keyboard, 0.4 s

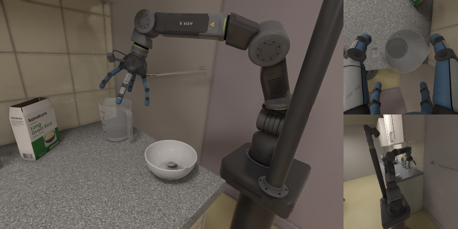R -165 164 614, -34 94 -1, -3 0 100, 150, tips 0 -86 146, 86 0 147, 0 86 147, -86 0 147. Camera 1253, 2 36 93, 100 -6 0

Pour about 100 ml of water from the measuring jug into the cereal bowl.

> a20 f27
